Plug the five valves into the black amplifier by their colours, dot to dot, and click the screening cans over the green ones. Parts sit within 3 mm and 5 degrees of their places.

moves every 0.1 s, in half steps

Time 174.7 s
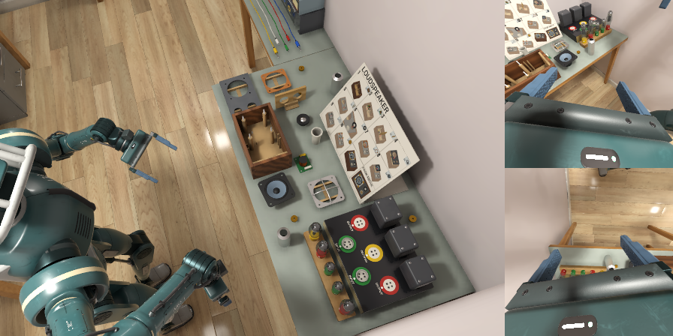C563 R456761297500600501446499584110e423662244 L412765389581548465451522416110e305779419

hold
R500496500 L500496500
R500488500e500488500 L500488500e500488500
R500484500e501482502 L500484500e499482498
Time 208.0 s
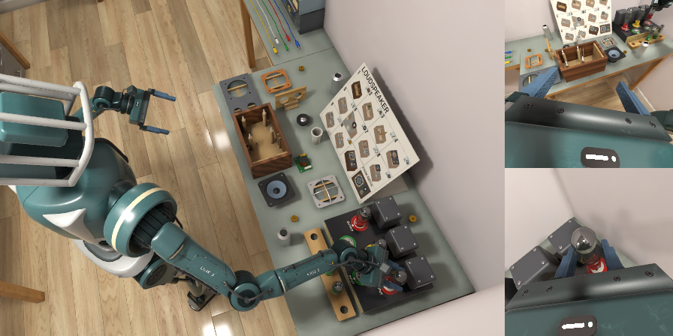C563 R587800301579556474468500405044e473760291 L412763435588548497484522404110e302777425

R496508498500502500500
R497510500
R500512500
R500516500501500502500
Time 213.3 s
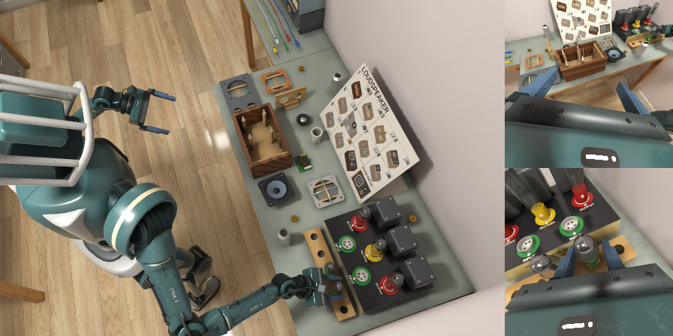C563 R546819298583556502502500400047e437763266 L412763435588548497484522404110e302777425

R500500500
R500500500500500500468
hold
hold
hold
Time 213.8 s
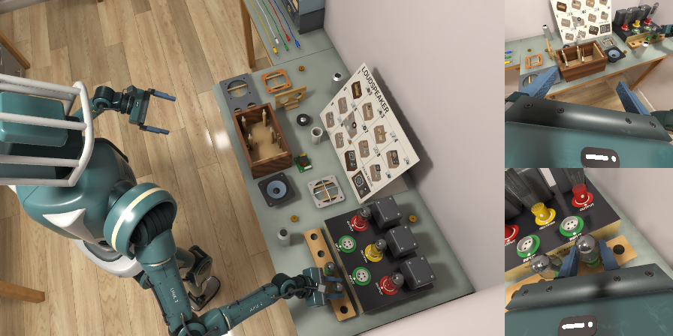C563 R546819298583556502502500400037e437763266 L412763435588548497484522404110e302777425

hold
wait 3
R500488500
R500474500
R503458500500504500500
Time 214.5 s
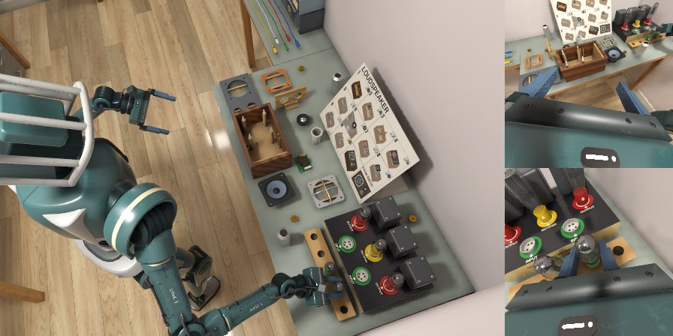C563 R546816298583556502502500400036e437762265 L412763435588548497484522404110e302777425

R507452502500512500500
R516456505500520500500
R524464505500528500500
R526472505499534498500
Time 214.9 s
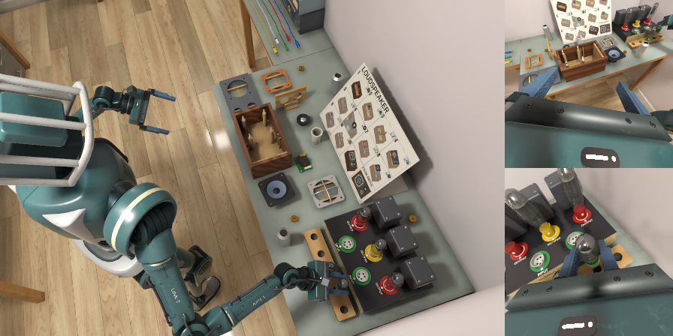C563 R549808298582556491489500401036e441762266 L412763435588548497485522404110e302777425

R526478505499538498500
R526482505500538500500e537538560
R528480507500538500500
R526484505499538498500
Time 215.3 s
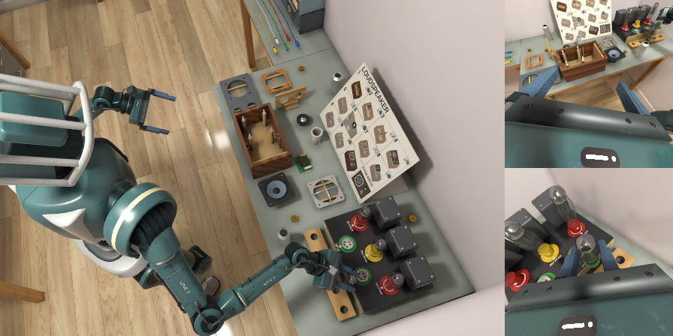C563 R554804300576557469462500408036e449770278 L412762435588548497485522404110e302777425

R528486507499538498500
R528492507500538500500
R528496507500538500500
R528498507502538499500
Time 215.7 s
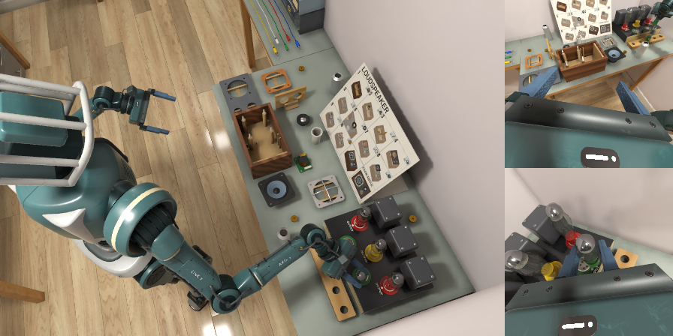C563 R560802301564556448437500422036e460773292 L412763435588548497485522404110e302777425

R529498508500536497500
R526500508499534498500
R520502507500528500500
R512504506500518500500
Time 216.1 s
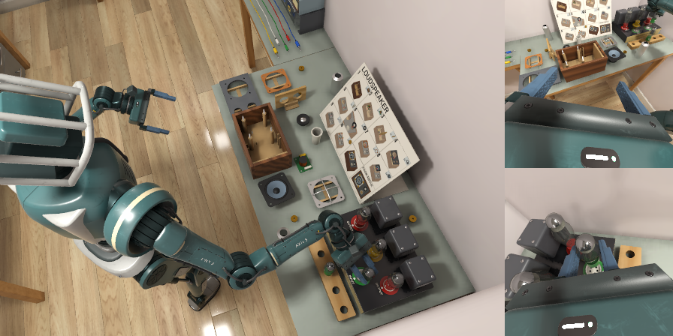C563 R565802303551556435421500438036e470770307 L412763435588548497485522404110e302777425

R505506504500510500500
hold
hold
hold
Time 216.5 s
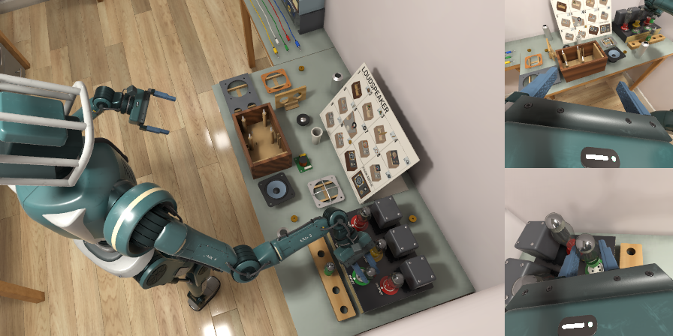C563 R566803304547556431417500444036e472770310 L412763435588548497484522404110e302777425

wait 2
R500502503
R498502504
R496502505501500502500
R495502506500500503500
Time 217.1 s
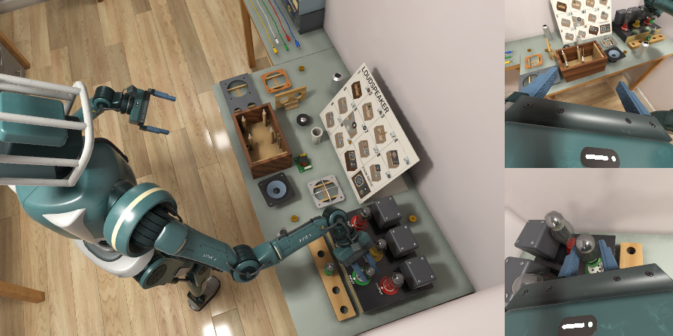C563 R565804305546556432418500443036e472770311 L412763435588548497484522404110e302777425

R495502506500500503500
R498502507
R498502507501500502500
R496506505
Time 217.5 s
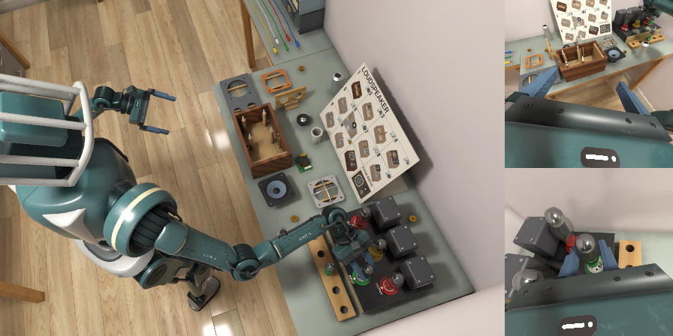C563 R565804306545557432417498444036e472770311 L412763435588548497484522404110e302777425

R496508505500500503500
R500512503
R501516502
R500518500
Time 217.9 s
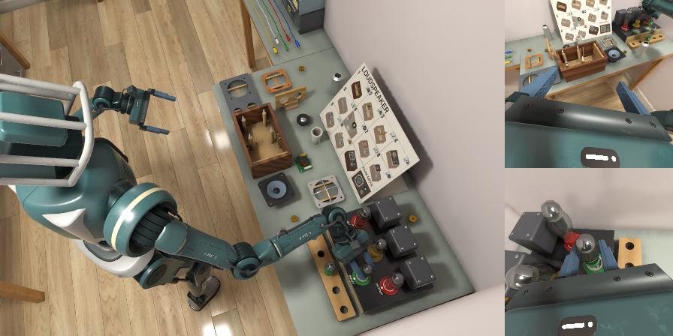C563 R564807307545558432417497444036e472770312 L412763435588548497484522404110e302777425

R499520498
R500522500
R500526500
R498538501
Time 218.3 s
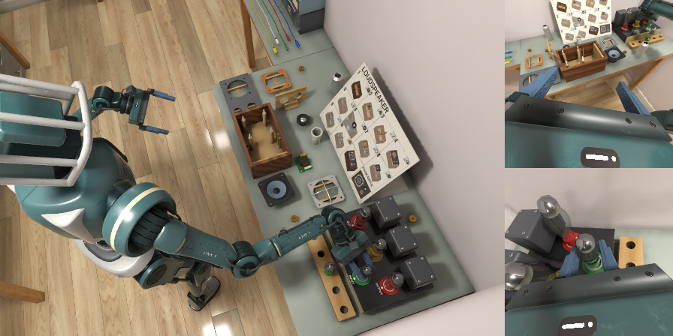C563 R564809307545556431417497444036e472770313 L412762435588547497485522404110e301777424

R500548503
R497548502
R496540501
hold
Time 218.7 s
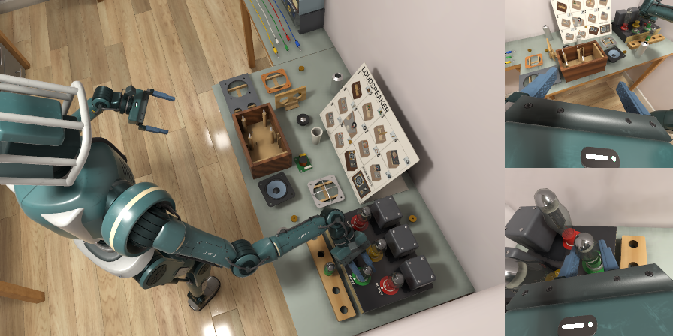C563 R565811307547555431418498443036e472770314 L411762435588547497485522404110e301777424

hold
hold
R494534499
R494528499
R494514499
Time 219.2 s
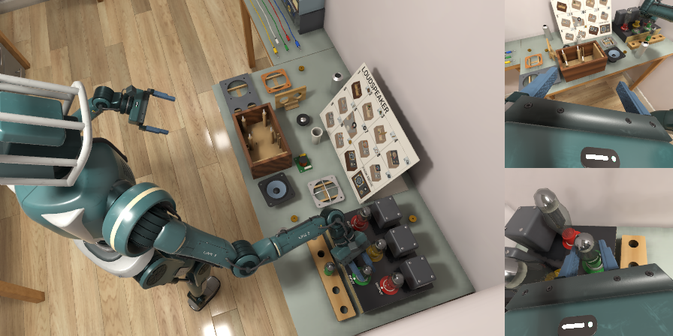C563 R565811307547555431418498443036e472770314 L412763435588548497485522404110e301777424

R494500499
R494486499
R496474498
R497468500498500501500
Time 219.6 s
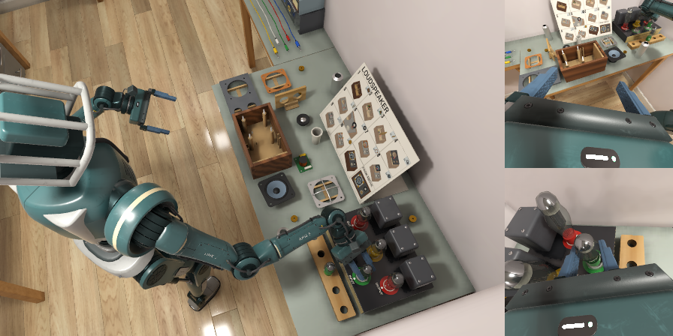C563 R564810307545558432418498443036e472771312 L413763435588548497484522404110e302777425

R499476498
hold
hold
hold
hold
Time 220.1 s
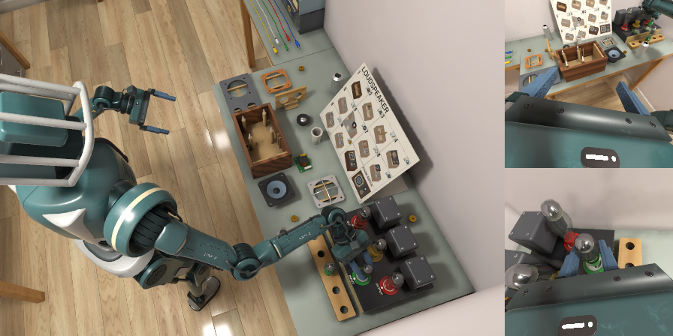C563 R564806307545557432418497443036e472770312 L412762435588548497485522404110e302777425

R498502501502500499500
R498504501503502498500
R498506501505502496500
R498508501506500495500
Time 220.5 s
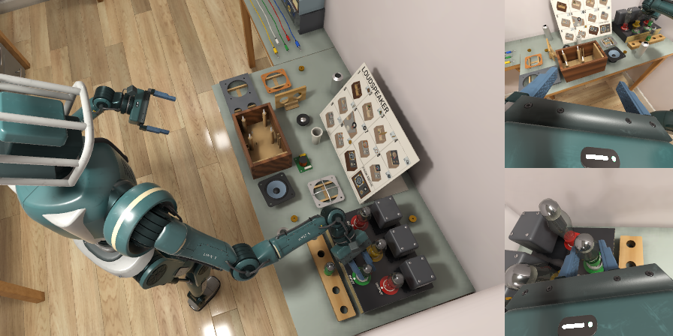C563 R564807307546558433417500444036e471770312 L412763435588548497484522404110e302777425

R498514501505500496500
R499518498
R500522500
R498526501
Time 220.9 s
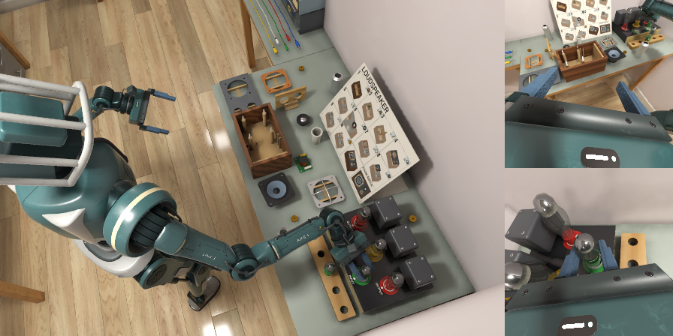C563 R564810307547558433417502444036e471771312 L412762435588548497485522404110e302777425

R500532503
R500536503
R498536501
R498540501
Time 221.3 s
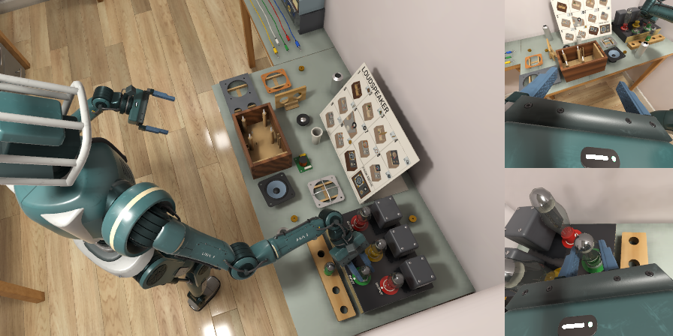C563 R564812307548557433418502443036e471771313 L412763435588547497485522404110e301777424

hold
hold
hold
R498524504
R497516502
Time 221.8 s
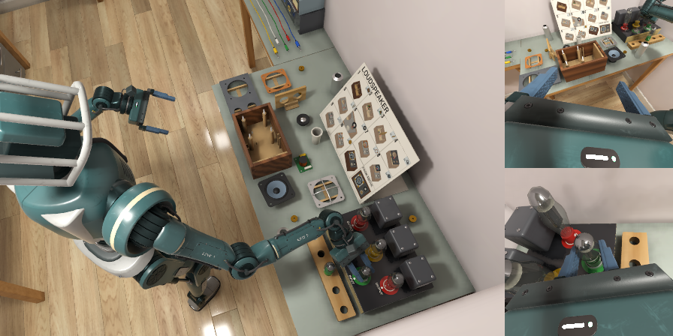C563 R564812307548557433417502444036e471771313 L412763435588547497485522404110e301777424

R497506502
R497500502
R497498502
hold
hold
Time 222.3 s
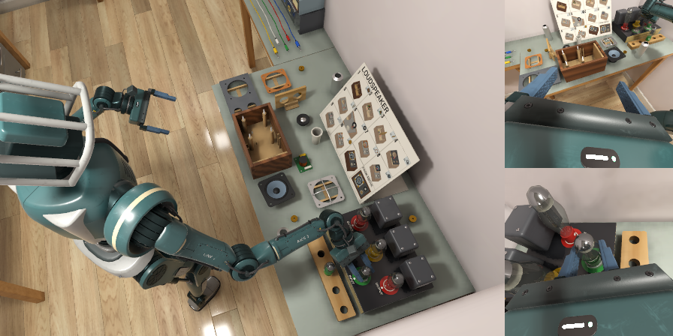C563 R564812307547558434417502444036e471771312 L412762435588548497484522404110e302777425

R497498502501500502512
hold
hold
hold
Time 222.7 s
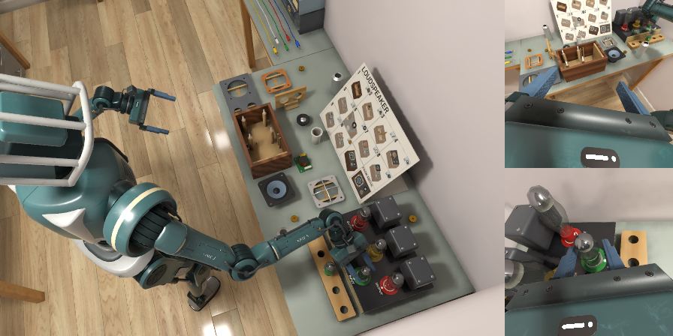C563 R563812307547559434417502444048e470771312 L412762435588548497485522404110e301777425

R498496504
R490488513
R478478524500498500500e483514500
R462468533500494500500
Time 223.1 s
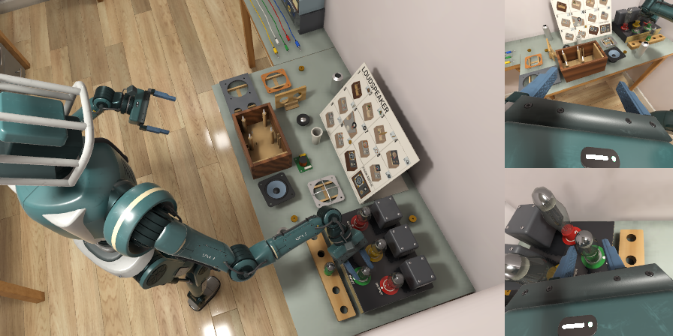C563 R561810310547559435418502443048e469773312 L412763435588548497484522404110e302777425

R447462532500488500500
R435460526498478501500
R429470518498472501500
R427486512500468503500
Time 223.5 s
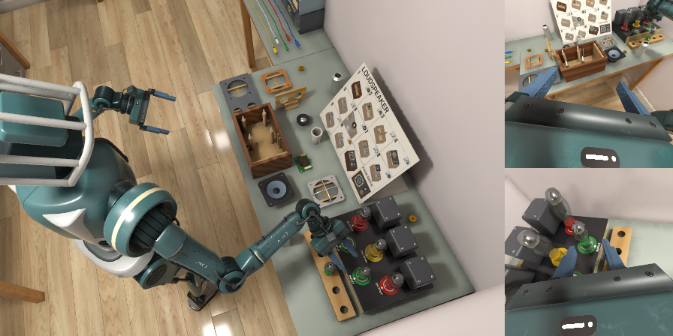C563 R549801315556559442427502432048e459777302 L412763435588548497484522404110e302777425

R429510508500466503500
R432532509500464503500
R437548509500466503500
R443552507500468503500
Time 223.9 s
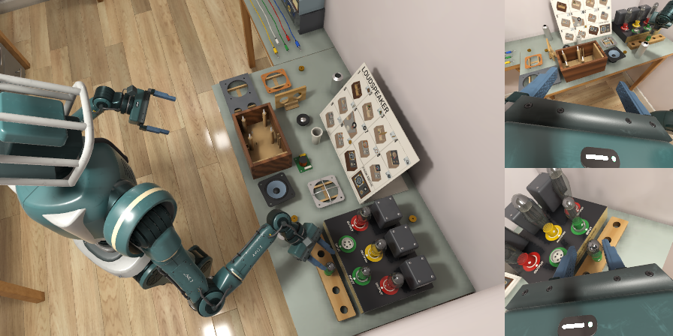C563 R534806317568560458447501415048e444778288 L412762435588548497484522404110e302777425

R453546508501474502500
R466534505501482502500e462496476
R482520503500490500500
R494508502
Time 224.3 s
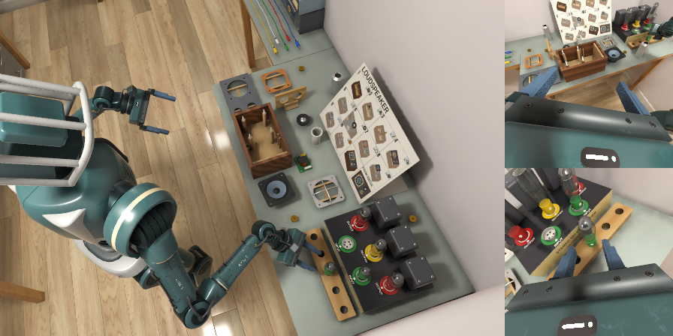C563 R527813318573560468459501409048e436777281 L412763435588548497484522404110e302777425

hold
R500500500
hold
R505502496
R515508494
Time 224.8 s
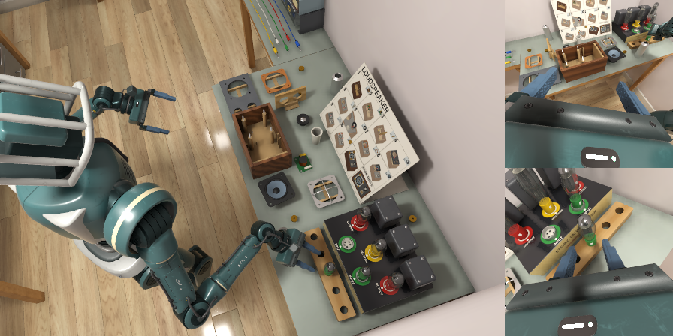C563 R527814318573560468460501409048e436777281 L412763435588548497485522404110e302777425

R530514487
R544520482500500503500
R547520480
R544518482
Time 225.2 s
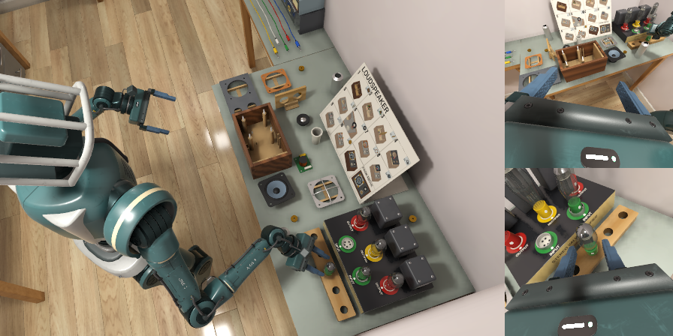C563 R535818315572561468459500409048e440776282 L412763435588548497484522404110e302777425

R532514486
R521508492
R509504496
R503502498
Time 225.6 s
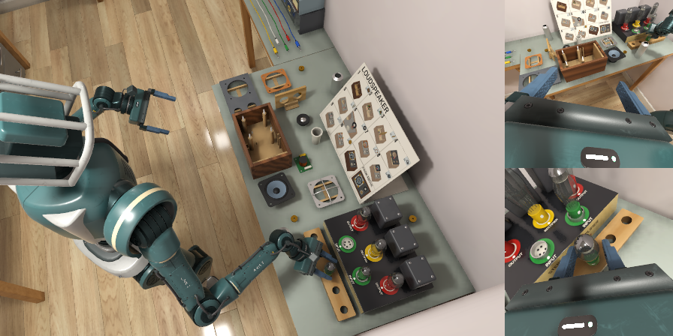C563 R540820312572561468459500409048e443775283 L412763435588548497484522404110e302777425

hold
hold
R500500500500500500467
hold
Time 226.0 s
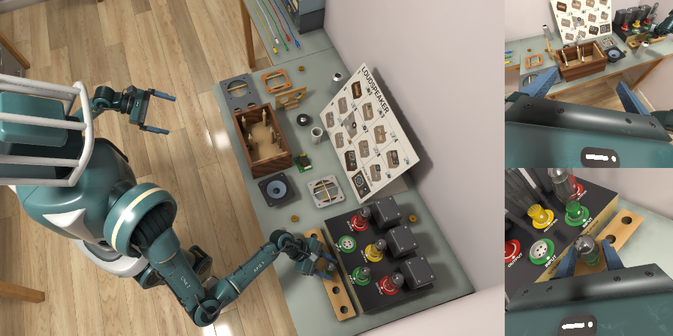C563 R540820312572561468459500409042e443775283 L412763435588548497484522404110e302777425

hold
hold
hold
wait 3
R500486500
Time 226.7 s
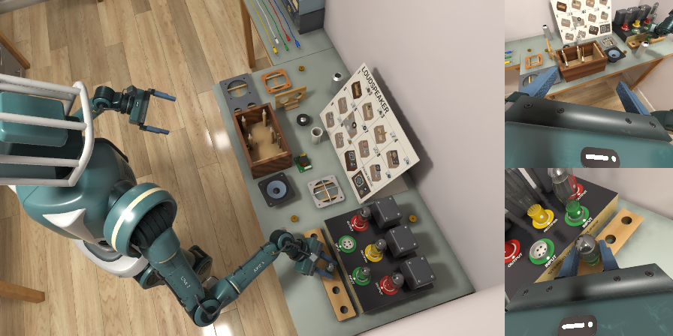C563 R540820312572561468459500409036e443775283 L412763435588548497484522404110e302777425

R501470502
R506454508500494500500
R510446517500488500500
R519450528500478500500
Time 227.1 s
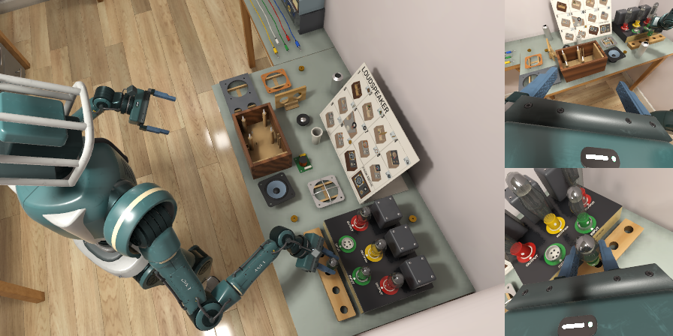C563 R542810315574561473465500406036e445773280 L412763435588548497484522404110e302777425

R527460540499470498500e524478485
R533470548499464498500e528476487
R535476554500462500500e533470488
R535484556500460500500e539468488
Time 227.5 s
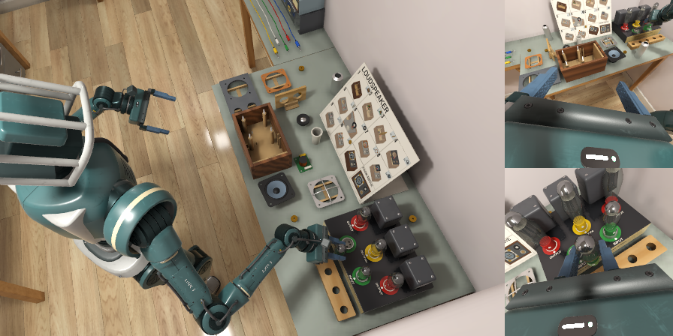C563 R549804324579561490488500401036e452767277 L412762435588548497484522404110e301777425

R535492556500460500500e540470493
R534500552500464500500
R528504544500470500500
R519506528500480500500
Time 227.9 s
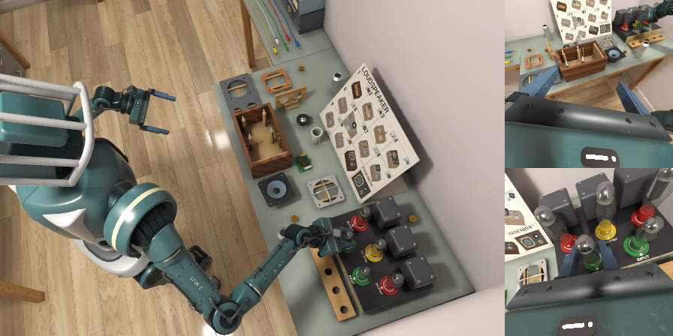C563 R556804336579561513516500401036e460761276 L412763435588548497485522404110e302777425

R509506516502488499500
R505504506
hold
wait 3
R499502498498500501500
